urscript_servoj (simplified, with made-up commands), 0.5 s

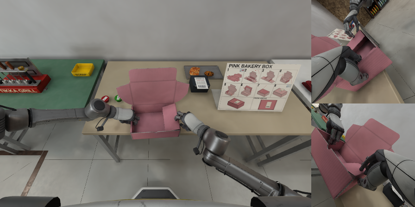R joints 0 42 -48 115 -24 -23 51, 499 -134 89, 47 24 -85, 67 53 52, 20, tips 16 35 133, 26 74 135, 6 69 131, -11 44 63. L joints 46 56 -87 92 -51 18 86, 521 134 48, 20 -16 -97, -4 99 -17, 6, tips 17 -39 133, 25 -62 134, 6 -61 134, -11 -47 60. Torso joints 821. Base. Head 0 52. Camera 128 -1 732, 62 0 -79, 0 -100 0
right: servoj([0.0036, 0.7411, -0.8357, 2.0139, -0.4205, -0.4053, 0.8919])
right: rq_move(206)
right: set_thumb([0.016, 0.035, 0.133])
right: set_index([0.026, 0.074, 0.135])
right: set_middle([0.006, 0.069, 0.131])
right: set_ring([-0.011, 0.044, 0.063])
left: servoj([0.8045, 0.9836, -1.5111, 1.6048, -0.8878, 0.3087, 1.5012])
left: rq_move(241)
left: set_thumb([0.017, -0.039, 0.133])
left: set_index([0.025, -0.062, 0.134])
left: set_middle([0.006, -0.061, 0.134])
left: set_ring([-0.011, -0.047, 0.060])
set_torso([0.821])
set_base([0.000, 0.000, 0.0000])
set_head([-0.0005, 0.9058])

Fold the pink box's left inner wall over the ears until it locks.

right: servoj([0.2634, 0.9328, -1.0372, 1.8610, -0.2288, 0.0235, 0.8810])
right: rq_move(164)
right: set_thumb([0.014, 0.026, 0.135])
right: set_index([0.025, 0.075, 0.136])
right: set_middle([0.008, 0.082, 0.137])
right: set_ring([-0.011, 0.043, 0.071])
left: servoj([0.8013, 0.9754, -1.5100, 1.5975, -0.8856, 0.3118, 1.4977])
left: rq_move(255)
left: set_thumb([0.017, -0.050, 0.130])
left: set_index([0.024, -0.060, 0.134])
left: set_middle([0.006, -0.059, 0.133])
left: set_ring([-0.011, -0.046, 0.061])
